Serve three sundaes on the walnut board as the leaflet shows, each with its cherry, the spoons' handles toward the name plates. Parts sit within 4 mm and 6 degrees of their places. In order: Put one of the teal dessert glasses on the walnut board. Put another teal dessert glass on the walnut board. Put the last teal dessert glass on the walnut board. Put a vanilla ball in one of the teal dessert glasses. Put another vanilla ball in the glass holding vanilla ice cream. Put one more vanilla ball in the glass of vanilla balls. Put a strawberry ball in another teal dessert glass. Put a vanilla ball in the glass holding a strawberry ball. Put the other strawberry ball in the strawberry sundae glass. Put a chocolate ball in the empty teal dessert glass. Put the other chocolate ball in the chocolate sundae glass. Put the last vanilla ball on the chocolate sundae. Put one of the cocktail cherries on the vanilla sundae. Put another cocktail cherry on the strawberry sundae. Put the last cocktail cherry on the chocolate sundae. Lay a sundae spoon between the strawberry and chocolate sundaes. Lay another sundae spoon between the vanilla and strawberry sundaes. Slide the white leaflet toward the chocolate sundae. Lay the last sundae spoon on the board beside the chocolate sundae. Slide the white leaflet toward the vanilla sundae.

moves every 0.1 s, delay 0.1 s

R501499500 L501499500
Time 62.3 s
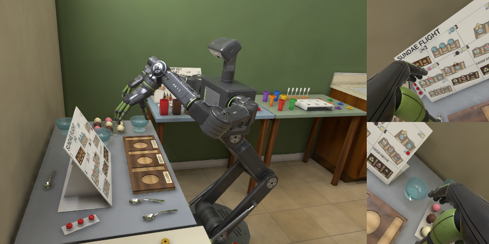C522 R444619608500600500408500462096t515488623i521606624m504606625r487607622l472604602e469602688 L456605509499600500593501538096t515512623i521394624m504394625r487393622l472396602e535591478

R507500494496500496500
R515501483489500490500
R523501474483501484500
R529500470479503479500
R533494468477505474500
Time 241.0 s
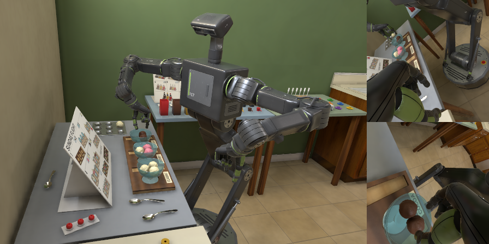C522 R455649591508596473579510561029t515516624i515578626m507543574r490541564l478540558e431579655 L548623447500600499528500404029t515483624i516423625m506456574r490460566l479461559e612571464

R487499522501527500500l501500501
R487499521501527500500r500499501
R487500521501526501500r500499501
R487500521501526501500l500499501
R487499521501526500500
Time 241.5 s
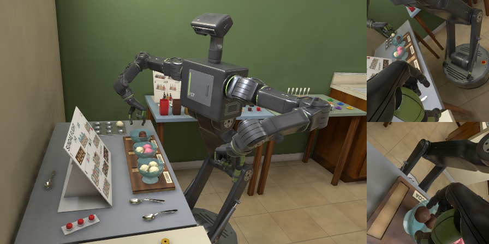C522 R447649602495597474598510516029t515516624i515578626m507544574r490540566l479540559e445577672 L548623447500600499528500404029t515483624i516423625m506456574r490460566l479461559e612571464

R487499521501527500500e527497522
R487499520501526500500e527498520
R487499520501526500500e526499517
R487499520501526499500e525498516
R486500520501527499500e525498513
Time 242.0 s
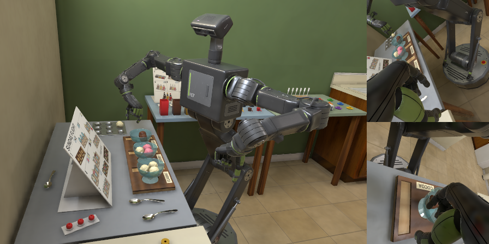C522 R439649613484597482594509467029t515516624i515578626m507544574r490540566l478539560e459575684 L548623447500600499528499404029t515483624i516423625m506456574r490460566l479461559e612571464

R486500520501527500500e524499512
R487501520501526500500
R487501519501526499500
R487503519501526499500
R486503519501526499500
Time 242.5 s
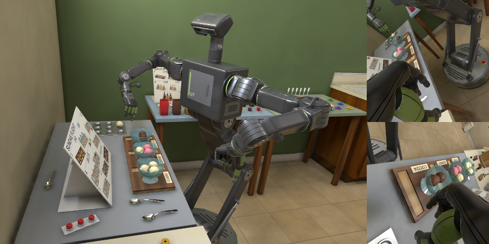C522 R431650623480598493567508427029t515516624i515578626m507544574r490540566l478539560e471574690 L548623447500600499528499404029t515483624i516423625m506456574r490460566l479461559e612571464

R487504519501526499500
R486505519500527499500
R486506519500527500500
R486506519501526499500
R487507518501526499500
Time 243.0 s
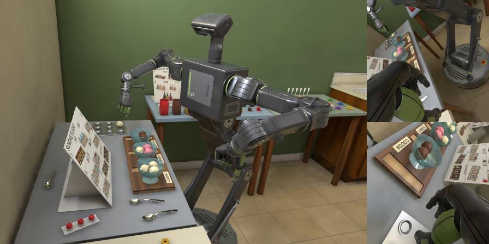C522 R424653634481598503524508403029t515516624i515578626m507544574r490540566l478539560e479572692 L548623447500600499528499404029t515483624i516423625m506456574r490460566l479461559e612571464

R487508518500526499500
R487508518500526499500e508499502
R486508518500526499500e504499501
R486509517500526500500e501495500
R488509516500523500500e497492499
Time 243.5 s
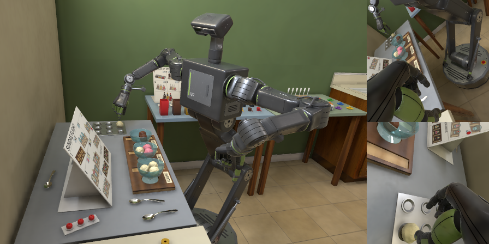C522 R416658643488599511476508403029t515516624i515578626m507544574r490540566l478539560e483571693 L548623447500600499528499404029t515483624i516423625m506456574r490460566l479461559e612571464

R491507513500519499500
R493504508500513500500
R497502503
hold
hold
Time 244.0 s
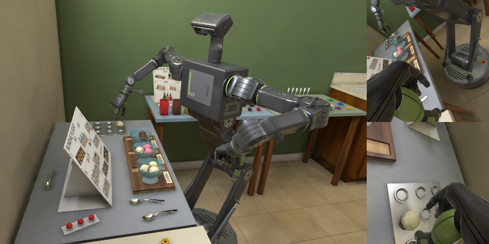C522 R413661648491599514453508412029t515516624i515578626m507544574r490540566l478539560e481568692 L548623447500600499528499404029t515483624i516423625m506456574r490460566l479461559e612571464

hold
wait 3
R501509499t499495500i500504500
R501519499500501499500
R500523500t500496500
R500522500
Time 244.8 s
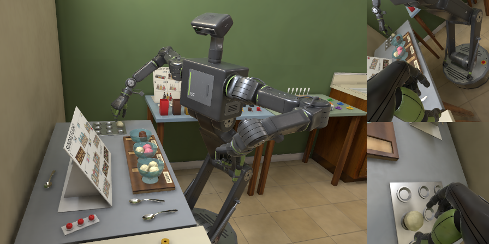C522 R413665648492599514453509412034t515513624i515580626m507544574r490540566l478539560e479569692 L548623447500600499528499404029t515483624i516423625m506456574r490460566l479461559e612571464

R500518500
R501512499
R501505500
R501501500
hold
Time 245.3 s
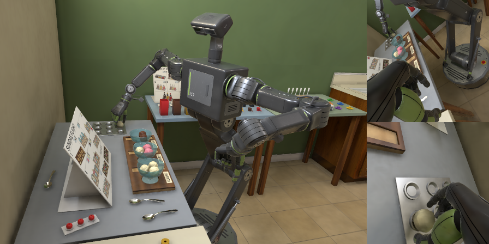C522 R413673648492599514453509412036t515512624i515581626m507544574r490540566l478539560e475572691 L548623447500600499528499404029t515483624i516423625m506456574r490460566l479461559e612571464

hold
Rt500506500i500495500
hold
Ri500494500
Rt500504500i501494500
Rt500504500i501493500
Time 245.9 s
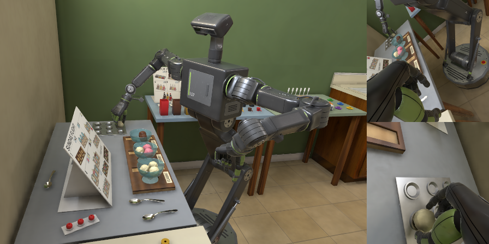C522 R413673648492599514453509412028t515517625i515576626m507544574r490540566l478539560e475572691 L548623447500600499528499404029t515483624i516423625m506456574r490460566l479461559e612571464

Rt500504500i500493500
Rt500502499i500496499
Rt500507499i500493498m500500499r500500498l501500499
Rt500511498i501489497m500500497r500500497l501500497
Rt501512498
